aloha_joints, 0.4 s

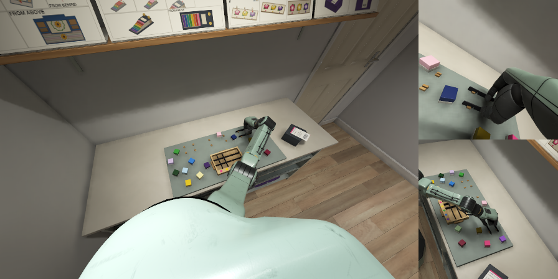R joints 59 42 54 29 -63 -46, 560 -576 68, 10 -4 -99, 94 -31 10, 5, tips 19 38 148, 21 73 150, 7 52 90, -13 48 80. Torso joints 654. Base. Camera 96 -35 826, 54 -28 -79, -46 -89 0
[1.022, 0.728, 0.935, 0.514, -1.100, -0.806, 0.05, 0.019, 0.038, 0.148, 0.021, 0.073, 0.150, 0.007, 0.052, 0.090, -0.013, 0.048, 0.080, 0.654, 0.000, 0.000, 0.000]

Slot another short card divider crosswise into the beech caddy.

[1.020, 0.718, 0.898, 0.526, -1.059, -0.831, 0.05, 0.020, 0.039, 0.148, 0.021, 0.074, 0.150, 0.007, 0.052, 0.090, -0.013, 0.048, 0.079, 0.654, 0.000, 0.000, 0.000]
